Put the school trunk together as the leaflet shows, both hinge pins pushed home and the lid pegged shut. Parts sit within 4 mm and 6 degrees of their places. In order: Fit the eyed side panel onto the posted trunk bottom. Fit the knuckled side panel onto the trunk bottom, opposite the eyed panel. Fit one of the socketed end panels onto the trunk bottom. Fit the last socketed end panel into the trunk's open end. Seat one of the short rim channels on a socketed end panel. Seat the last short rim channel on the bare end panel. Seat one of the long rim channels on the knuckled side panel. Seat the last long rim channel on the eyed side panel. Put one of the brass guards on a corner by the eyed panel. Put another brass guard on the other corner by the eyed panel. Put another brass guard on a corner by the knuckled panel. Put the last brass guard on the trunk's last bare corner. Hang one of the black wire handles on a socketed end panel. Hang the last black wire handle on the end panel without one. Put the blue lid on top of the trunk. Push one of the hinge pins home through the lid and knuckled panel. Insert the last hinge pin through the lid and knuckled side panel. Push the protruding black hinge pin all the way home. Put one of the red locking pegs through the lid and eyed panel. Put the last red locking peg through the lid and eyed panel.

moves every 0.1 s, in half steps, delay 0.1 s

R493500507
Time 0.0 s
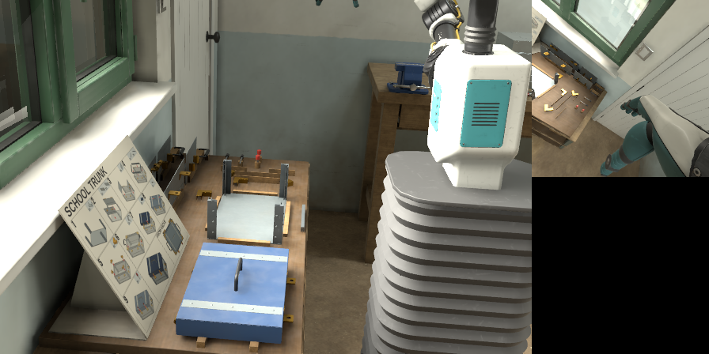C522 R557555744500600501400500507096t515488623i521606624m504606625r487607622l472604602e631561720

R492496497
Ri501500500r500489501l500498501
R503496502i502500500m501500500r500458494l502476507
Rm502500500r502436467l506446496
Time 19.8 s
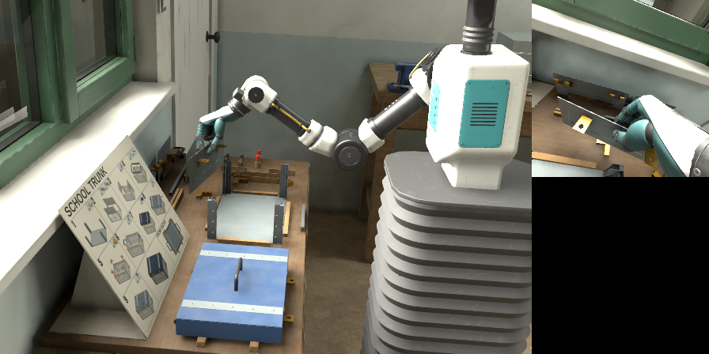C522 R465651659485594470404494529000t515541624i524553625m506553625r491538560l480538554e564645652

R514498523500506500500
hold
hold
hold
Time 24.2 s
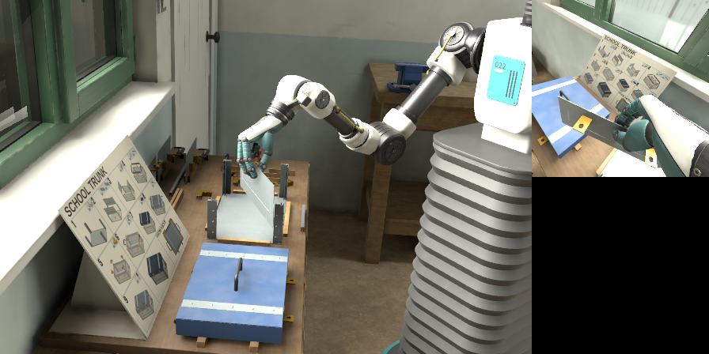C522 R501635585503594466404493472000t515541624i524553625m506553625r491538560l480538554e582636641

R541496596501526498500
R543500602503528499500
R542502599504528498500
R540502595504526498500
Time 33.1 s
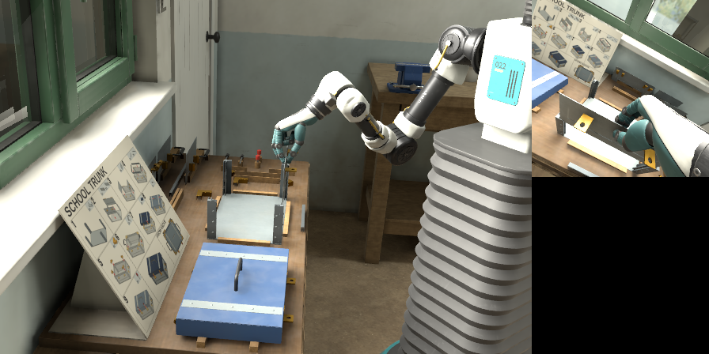C522 R519642622492597478400493507000t515541624i524553625m506553626r491538560l480538554e597646669

R496538502
R497556501
R497558501
R497560501
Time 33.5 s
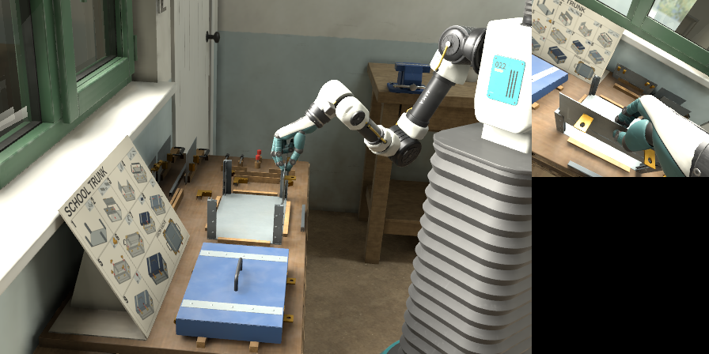C522 R519649622492597478400493507000t515541624i524553625m506553626r491538560l480538554e600647670

R496560502
R497560501
R497556501
R497548501499500502500
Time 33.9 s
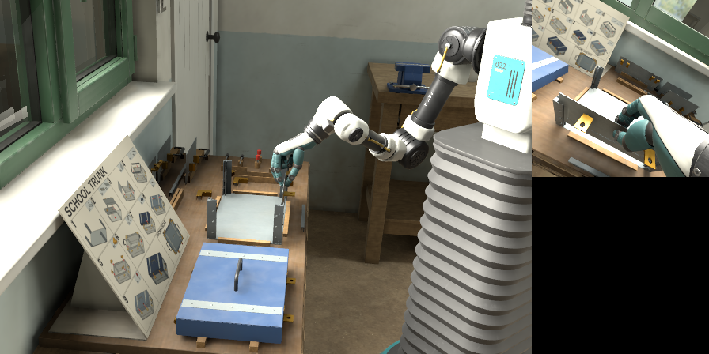C522 R519661622492597478400493507000t515541624i524553625m506553626r491538560l480538554e607649671

R497536501
R497522501
hold
hold
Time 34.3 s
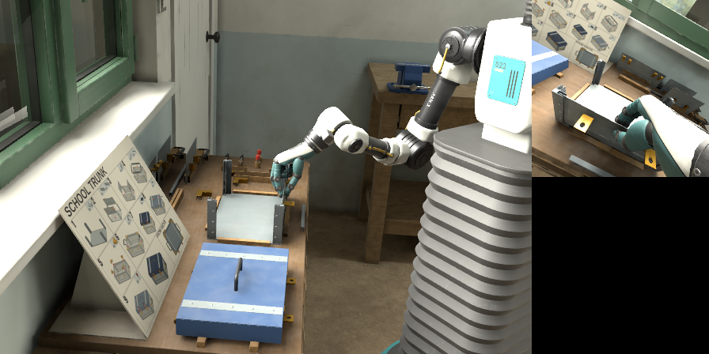C522 R519665622491597478401492507000t515541624i524553625m506553626r491538560l480538554e609650671

R496506500t502512495i499494498m499494497l500500501
Rt501504499i500498499m500498499l500500501
R496504500t500499500i500501500m500501500l501500500
Rt500497500i500503500m500503500l500500499
R497502501t500495500i500505500m500505500
R497498501t500493500i500507500m500508500r500500502l500501503
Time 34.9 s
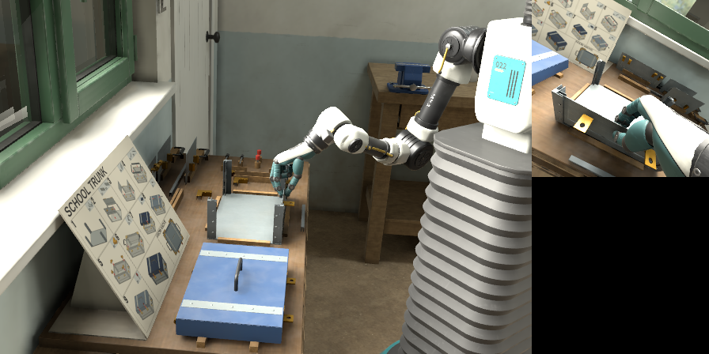C522 R518665622491597478401492507001t515539624i524555625m506554626r491538559l479538554e609650671

R497486501i500505501m500506500r500502505l500500503
R497472501t500497501
R497468501r500501502l500501503
R497474501r500500502
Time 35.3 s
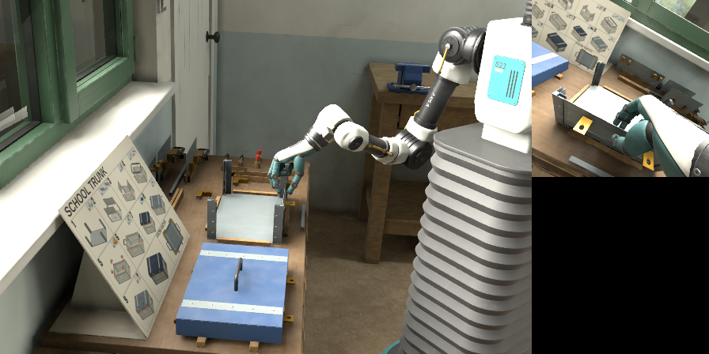C522 R519662622491597478401492507014t514532624i524561626m506561626r491539563l479538556e608649671

R496484500r500500502
Rl500500501
Rr499501501
R496502502l500500501
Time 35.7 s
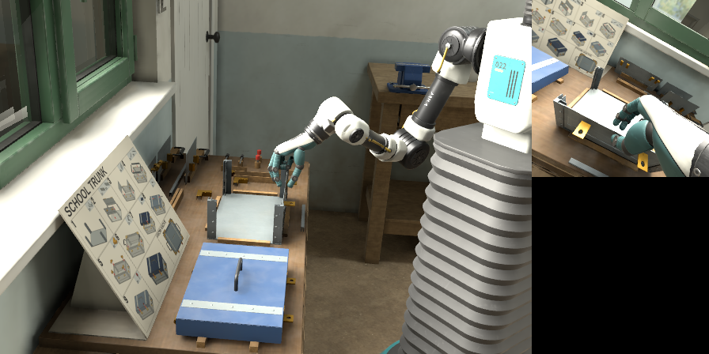C522 R519658622491597478401492507014t515532625i524561626m506561626r491539565l479539559e606649671

hold
hold
hold
R486486522507506500500t500490500i500511500m500510500
R473468547514512500500t500485500i500515500m500515500
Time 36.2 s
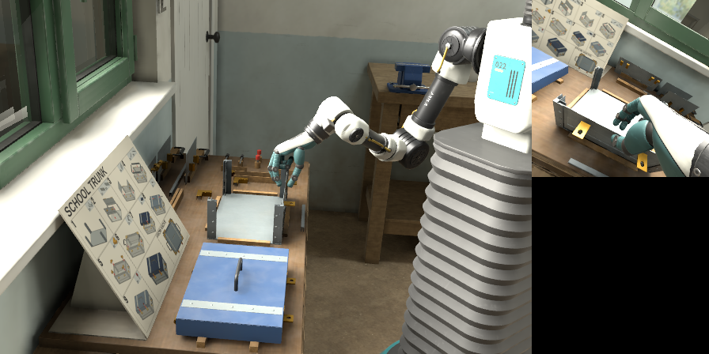C522 R519658622491597478401492507014t515532625i524561626m506561626r490540566l478539560e606649671

R456460574521518501500
R445468588526520500500
R439478598528524501500
R437486597528524501500
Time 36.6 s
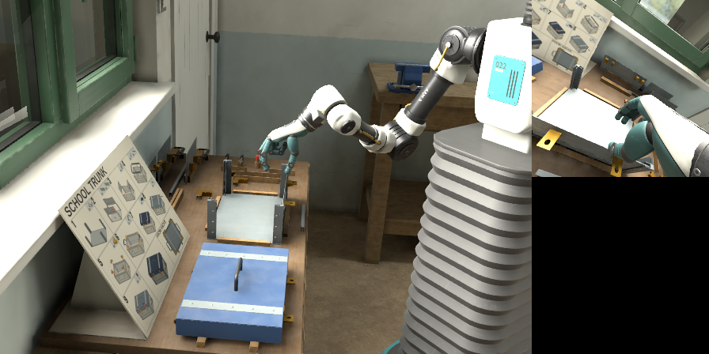C522 R512652634489599491402491516043t514518625i524576626m506576626r490540566l478539560e597644677

R441494591525522501500
R447498578522518502500
R457498561518516502500
R467500545513512501500
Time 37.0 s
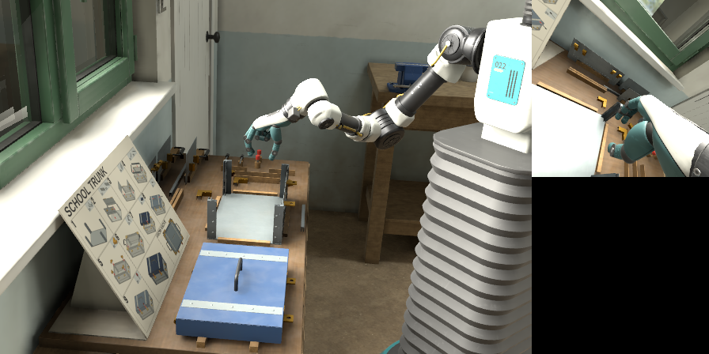C522 R501649652489599509405487528044t514517625i524576626m506576626r490540566l478539560e589638683

R480502525
hold
hold
hold
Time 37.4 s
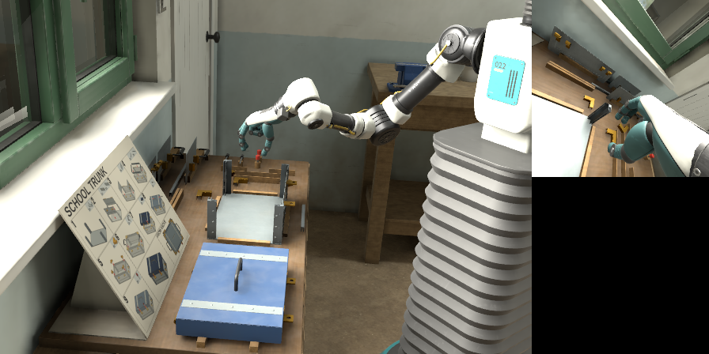C522 R497649659489598515407484533044t514517625i524576626m506576626r490540566l478539560e587636684

hold
hold
hold
R497504498
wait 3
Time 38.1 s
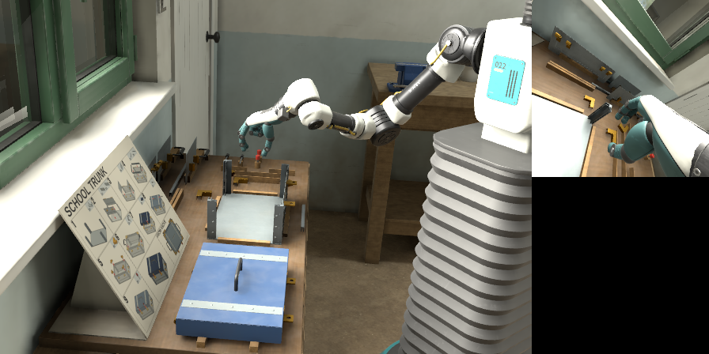C522 R497649658488598515407484533044t514517625i524576626m506576626r490540566l478539560e587637684

hold
B499496505
B498489515
R493504503 B497480527
B495473538
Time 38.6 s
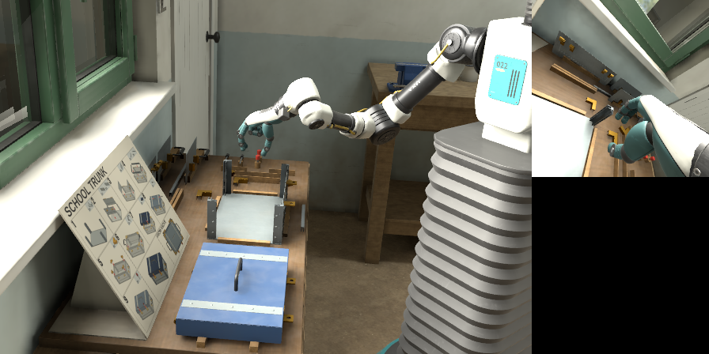C522 R497648655487598515406483530044t514517625i524576626m506576626r490540566l478539560e585637685

B494467547
B493463554
B493459560
B494457564
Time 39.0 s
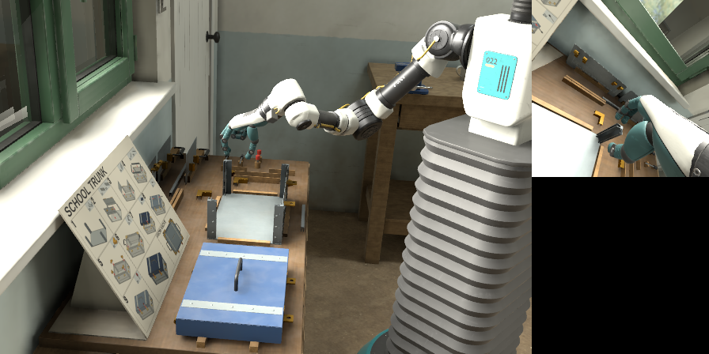C522 R480651647487598512402485515044t514517625i524576626m506576626r490540566l478539560e565636688

B494455567
R539470482501500506500 B494456564
B493458562
B493461556
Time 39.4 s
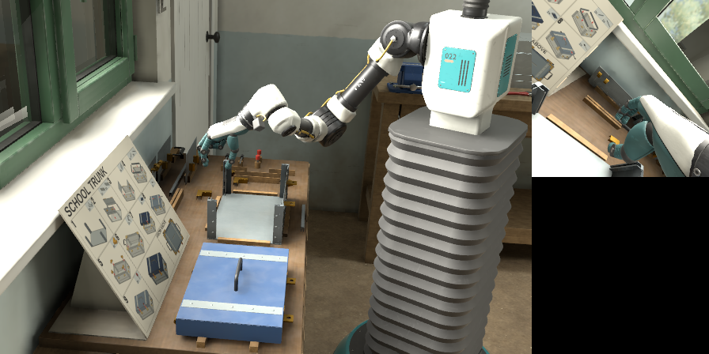C522 R473649628483598510401484496044t514517625i524576626m506576626r490540566l478539560e548638684

R497500501 B494464549
B495468541
B496475532
B497484522
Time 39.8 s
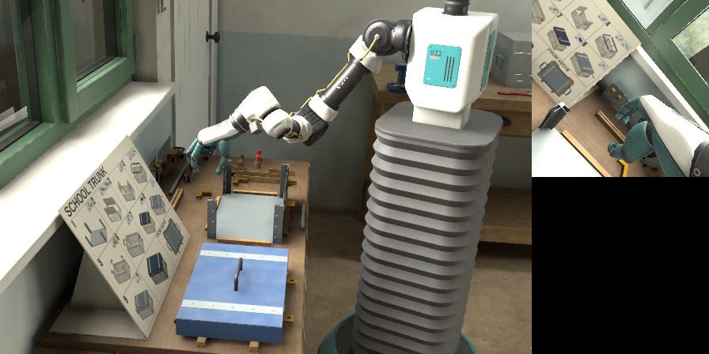C522 R467650618483598508402484485044t514517625i524576626m506576626r490540566l478539560e537638683

B499493510
hold
hold
hold
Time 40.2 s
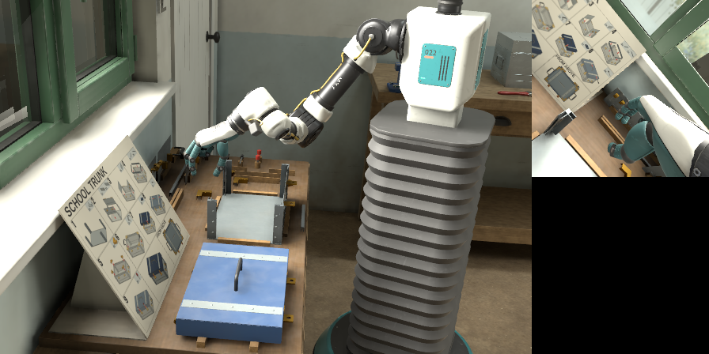C522 R467649614482598507403484482044t514517625i524576626m506576626r490540566l478539560e533638681

hold
hold
hold
hold
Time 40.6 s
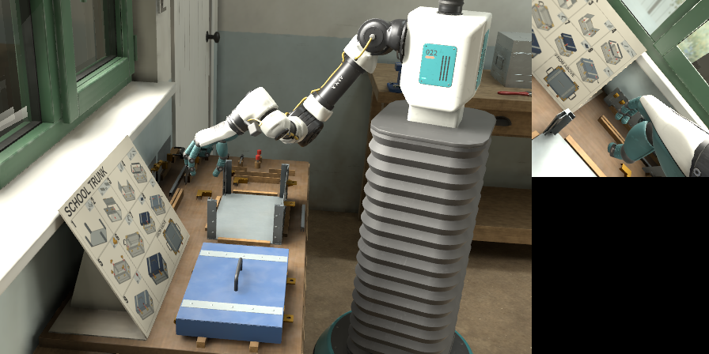C522 R466650615483598507403484482044t514517625i524576626m506576626r490540566l478539560e533638682

hold
R479500511505506503500
R454502521509512508500
R429506531513516510500
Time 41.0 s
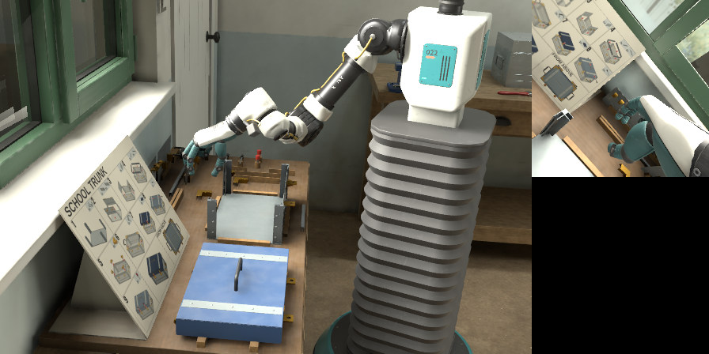C522 R462650617481598511403483485044t514517625i524576626m506576626r490540566l478539560e532637681

R418506536515518514500
R412506539515520514500
R411506541517522515500
R413506542515520514500
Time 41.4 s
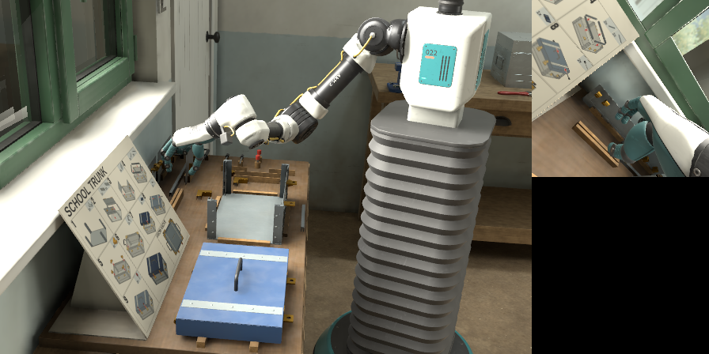C522 R447652623476595521403477494044t514517625i524576626m506576626r490540566l478539560e529634679

R417506543515520514500
R427502537511516512500
R440500531510514511500
R455498524506510509500
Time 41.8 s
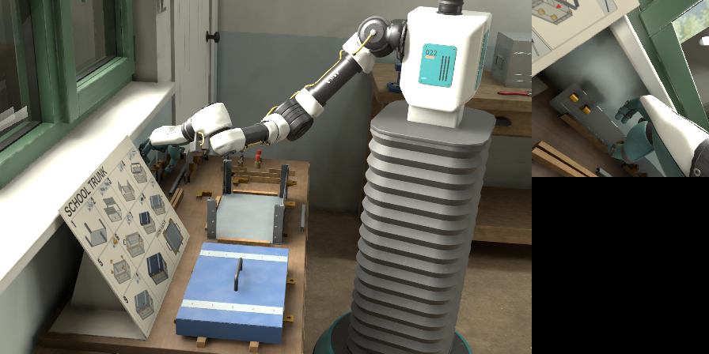C522 R431653631472590533405470504044t514517625i524576626m506576626r490540566l478539560e525630673

R470498519505508508500
R484496511
R494496506
R499494502
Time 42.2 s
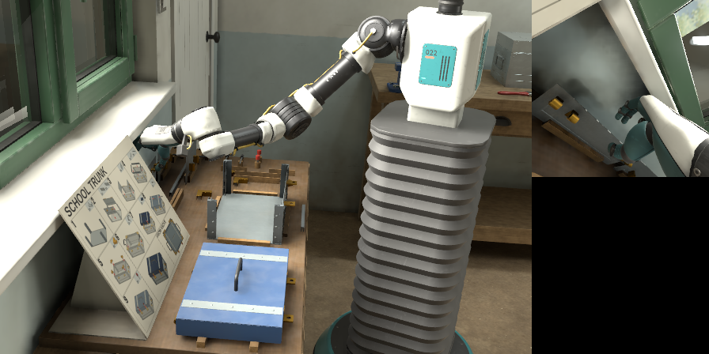C522 R426654634471588536406466507044t514517625i524576626m506576626r490540566l478539560e523628669

hold
hold
R496504502501500491500t501507500i500488500m500488500
R492514502499500483500
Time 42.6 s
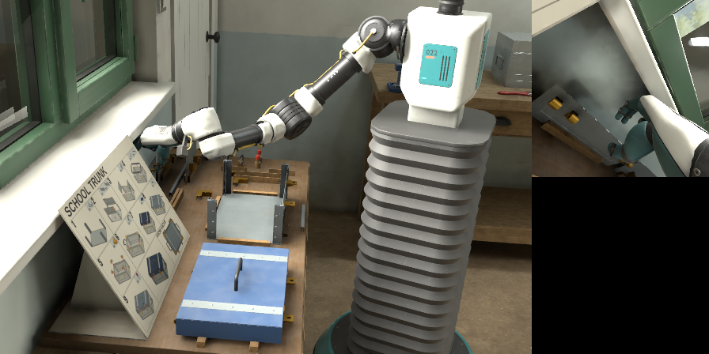C522 R425654635470588537407465507044t515517625i524576626m506576626r490540566l478539560e523628670

R490522501499500476500t500507499i499493499m500494499
R490526501497500475500t500506499i499497499m500497499
R492528502497500475500t500505500
R492528502499500476500i500499500
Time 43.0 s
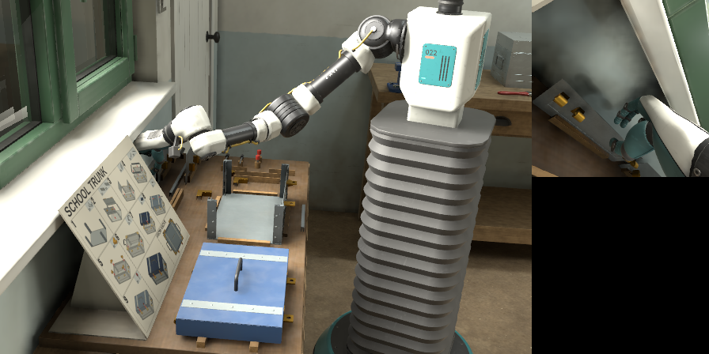C522 R423660635485592536402482507023t515527624i523565625m506566625r490540566l478539560e520624664

R492528502499500476500t500502500i500499500m500499500
R493526500498500477500t501514496i499492498m500493498r500501498l501500498
R493522500497500482500t500506499i500498500m500498500r500501500l501500500
R497514501498500487500t499498501i501502501m500501501r500500501
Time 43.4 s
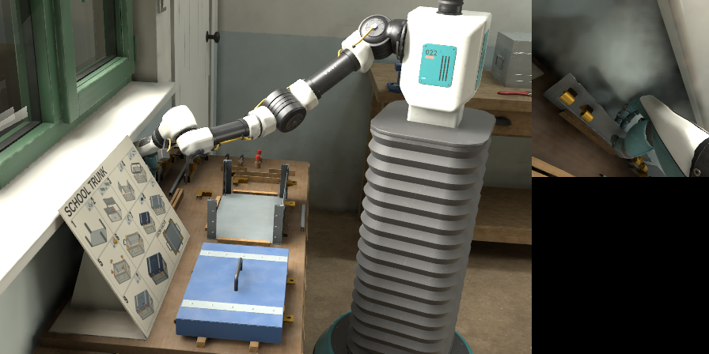C522 R421666635500594535400497507009t516536622i523560624m506561624r490541565l479539559e517617656

R501506503500500493500t499493502l500500501
hold
hold
hold
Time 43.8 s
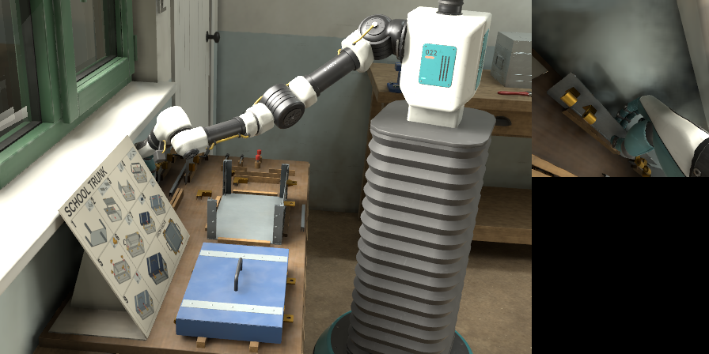C522 R421668635503594534400500507020t515530624i524564626m506564625r490540566l479539560e516615654

hold
R503498502t500506500i500494500m500495500
hold
R504500500t500506500i500493500m500494500
R504500500t500505500i500493500m500494500
Rt500505500i500493500m500494500
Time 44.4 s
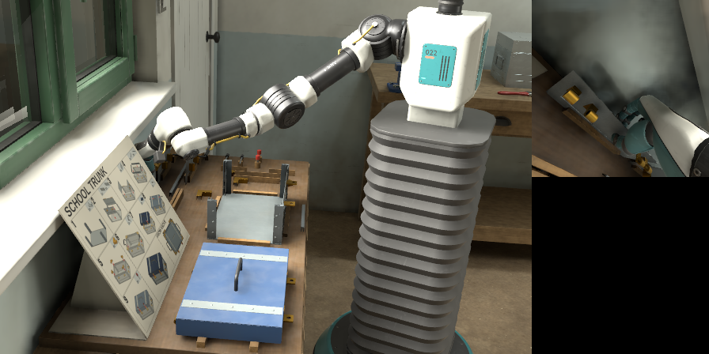C522 R421668635503594535400500507008t515535625i524558626m506559626r490540566l479539560e516615653

Rt500505500i499493500m500494500
Rt500502499i499497499m500499499
Rt501506497i499496498m500498498r500500499l500500499
Rt502513495i498494497m499496497r500500497l501500497
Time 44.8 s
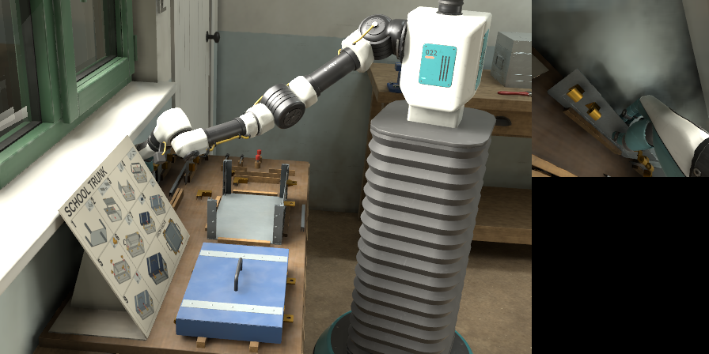C522 R421669635503594535400500507000t515538625i524553626m506553626r490540566l479539560e517615653

Rt502517493i498492496m499493496
Rr500500497
Rr500500497l501500497
Rt501514495i498492497m500494497
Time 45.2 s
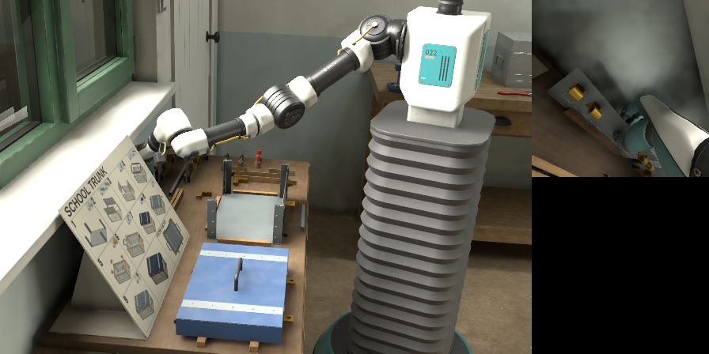C522 R421669635503594535400500507000t515540623i524552625m506553624r490540563l479539557e517615653

Rr500500497
Rr500500497l500500498
hold
hold
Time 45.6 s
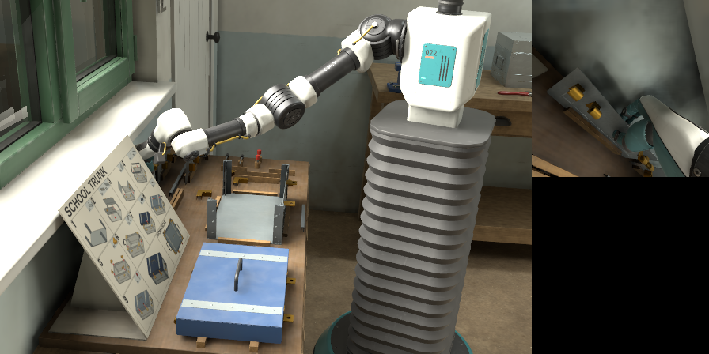C522 R421669635503594535400500507000t515540624i524552625m506553624r490540560l479539554e517615653

Rr500501498l500501498
Rt501509497r500498500l501499501
Rt503517493
hold
hold
hold
Rt502516493
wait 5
R503478502
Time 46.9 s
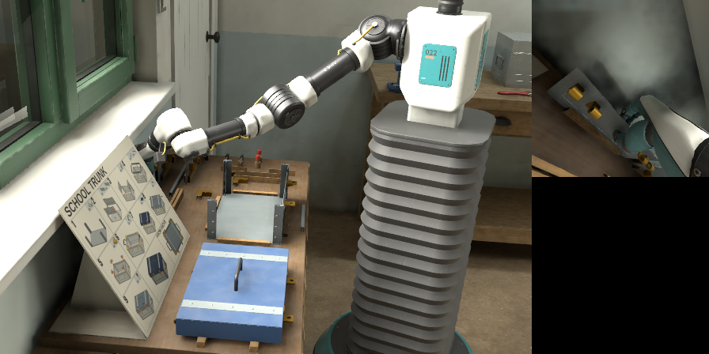C522 R421669635503594535400500507000t515540623i524552625m506553624r490538559l479538554e517615653

R503464502
R506454501500498500500
R510460499499494497500
R518472497500484493500
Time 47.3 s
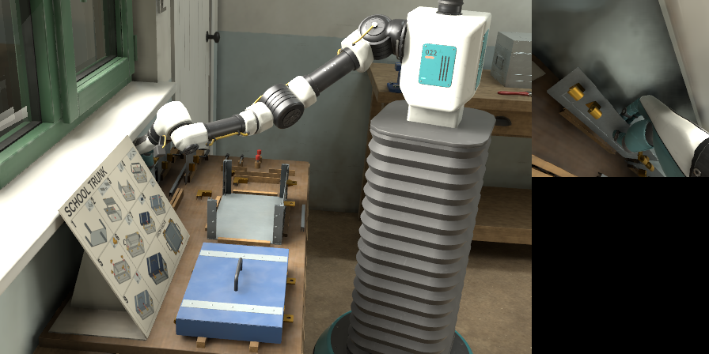C522 R421663635502594535400500506000t515541623i524552625m506553624r490538559l479538554e516615655

R530484493499476490500
R542494489497468486500
R548494483494464487500
R547490482492462486500
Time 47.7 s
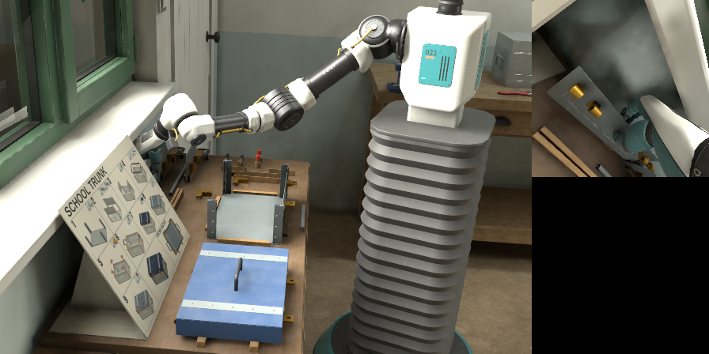C522 R428661632503594533401508487000t515541623i524552625m506553624r490538559l479538554e517621666

R542484481492460486500
R534476483492460486500
R531472484492460486500
R526470485490460486500
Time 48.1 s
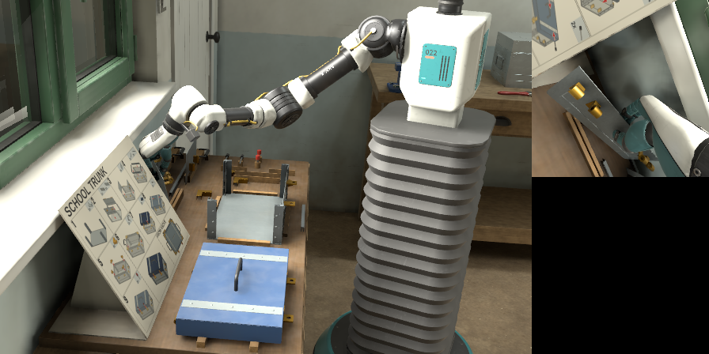C522 R434659629503595530408514464000t515541623i524552625m506553624r490538559l479538554e516622674

R522468488490460486500
R517466487490460486500
R515464488490460486500
R515464488490460486500
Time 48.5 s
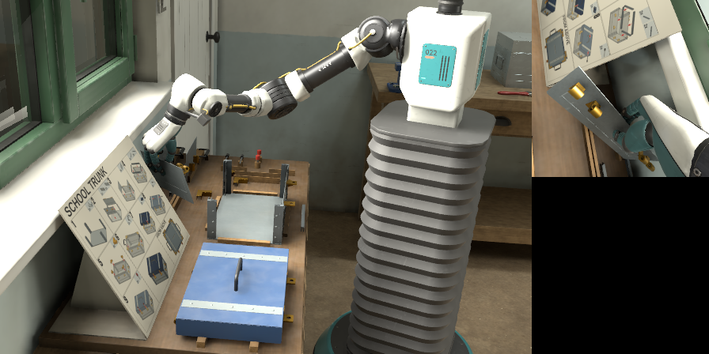C522 R438654626504597525422519440000t515541623i524552625m506553624r490538559l479538554e513618682

R515466491489460488500
R518468490490460489500
R519472493490460489500
R521474492490460489500
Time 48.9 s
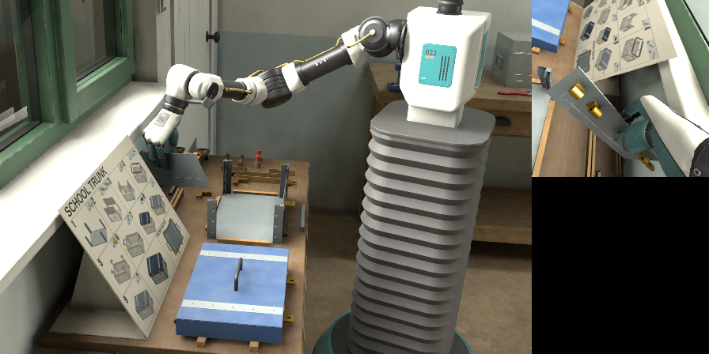C522 R440649624505598521443520420000t515541623i524552625m506553624r490538559l479538554e509611687

R522478495491460492500
R522480495490460494500
R524482496492460495500
R524484496492458495500
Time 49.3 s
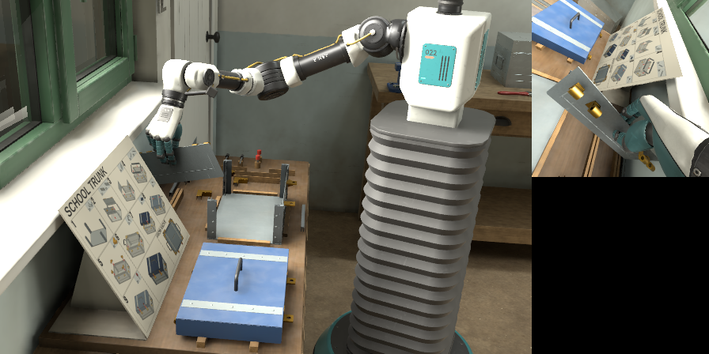C522 R444645622505599516470516406000t515541623i524552625m506553624r490538559l479538554e507605690

R525484497492458495500
R524486499490458496500
R526488500491460499500
R525488501491458499500
